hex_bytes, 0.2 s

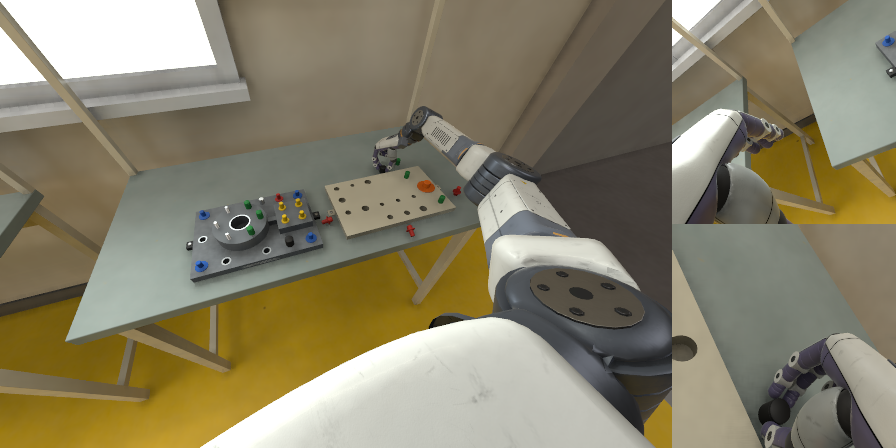R 173 520 713, 0 100 0, -80 0 60, 20, tips 15 25 124, 24 60 125, 6 59 125, -10 40 66, -22 39 59. L -504 217 19, 0 100 0, 47 0 -88, 96, tips 15 12 123, 21 -106 124, 4 -106 125, -13 -107 122, -28 -104 102. Base. Head -28 50. Camera 541, 0 77 64, 100 0 0

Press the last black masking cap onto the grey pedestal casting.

800800800800800800D4F7FF8237FA8008008008007F8800800800800800800800800800800800800800000800800800800800800800800800800800800800800800800800800800800
